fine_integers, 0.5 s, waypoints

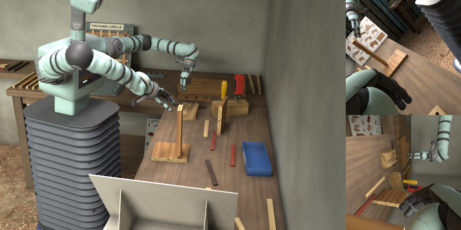R 500 -9 244, 63 24 -74, -27 96 8, 46, tips 13 12 105, 18 72 106, 4 69 105. L 388 416 162, 0 -2 -100, -17 98 -2, 19, tips 13 -23 105, 17 -55 106, 4 -55 105. Base. Camera 1110 -1415 893, -36 84 -41, 92 40 2
49953,-928,24407,-2929,23906,2187,4557,1295,1223,10461,1790,7192,10557,368,6888,10536,38785,41574,16225,-2700,31275,-333,1852,1269,-2344,10493,1746,-5458,10561,350,-5455,10549,0,0,0

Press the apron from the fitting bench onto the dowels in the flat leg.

50890,214,28317,-2878,27687,2052,4307,1296,1121,10454,1788,6786,10559,367,6664,10534,38684,41572,16275,-2700,31269,-332,1835,1258,-2377,10486,1745,-5460,10487,352,-5448,10552,-39,12,-4
